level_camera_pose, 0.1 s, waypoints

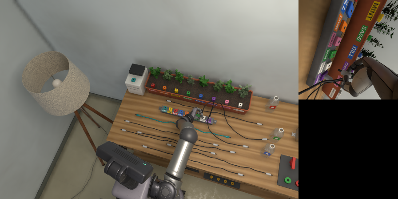R 128 1570 656, 88 48 1, -1 0 100, 2, tips 14 28 90, 15 47 91, 5 38 53, -8 36 47. Base. Camera 2460, -13 89 45, 99 15 0
R532892414588548501499500600002t500500500i500500500m500500500r500500500 B500500500

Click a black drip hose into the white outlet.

R535896414588548501499500600000t502516492i503486490r500499501
